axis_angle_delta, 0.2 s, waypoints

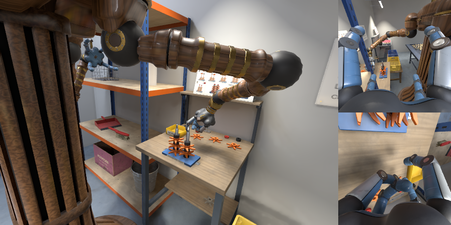R 624 -196 101, -4 46 -89, 68 66 31, 5, tips 0 23 146, 47 0 179, 0 47 179, 27 1 109. L 300 303 550, -6 -100 4, -74 7 67, 195, tips 0 110 179, 110 0 179, 0 -110 179, -110 0 179. Base. Camera -200 -653 495, 74 61 -28, 65 -76 4

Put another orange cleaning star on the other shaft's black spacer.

right position: 4.3 1.1 -2.0; rotation: -0.02 -0.07 -1.00 14.0; gripper: 0.1; thumb: 0.0 0.4 -0.5; index: 0.0 0.0 0.0; middle: 0.0 0.1 -0.1; ring: -0.1 -0.1 0.4
left position: -0.1 0.0 0.0
base: 0.0 0.0 0.0
